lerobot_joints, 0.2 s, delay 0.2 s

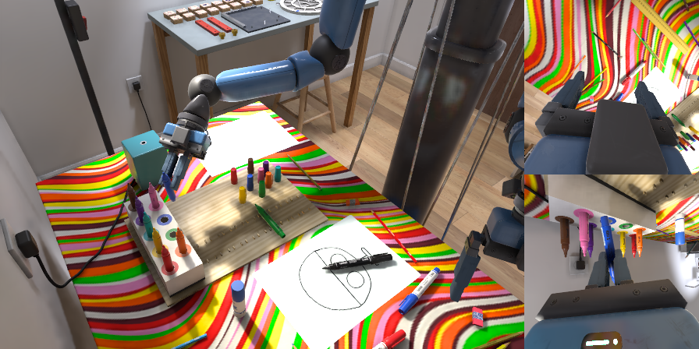R joints 28 1 89 48 -55 -71, 577 -327 147, 79 27 -55, -39 91 -13, 14. L joints 7 6 119 -3 -105 7, 507 281 249, 34 9 -94, 26 -97 0, 94. Torso joints 751. Base. Camera 905 205 711, -57 -47 -67, -64 77 0
{"right_j1.pos": 28.2, "right_j2.pos": 1.3, "right_j3.pos": 89.2, "right_j4.pos": 47.9, "right_j5.pos": -55.3, "right_j6.pos": -71.2, "right_grip.pos": 15, "left_j1.pos": 7.4, "left_j2.pos": 5.7, "left_j3.pos": 119.0, "left_j4.pos": -2.7, "left_j5.pos": -104.5, "left_j6.pos": 6.6, "left_grip.pos": 100, "t1.pos": 751.5, "forward.pos": 0.0, "left.pos": 0.0, "turn_left.pos": 0.0}

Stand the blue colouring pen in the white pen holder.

{"right_j1.pos": 26.8, "right_j2.pos": 1.5, "right_j3.pos": 79.9, "right_j4.pos": 69.5, "right_j5.pos": -41.2, "right_j6.pos": -81.9, "right_grip.pos": 1, "left_j1.pos": 7.4, "left_j2.pos": 5.7, "left_j3.pos": 119.0, "left_j4.pos": -2.7, "left_j5.pos": -104.5, "left_j6.pos": 6.6, "left_grip.pos": 100, "t1.pos": 751.5, "forward.pos": -0.1, "left.pos": 0.1, "turn_left.pos": 0.0}
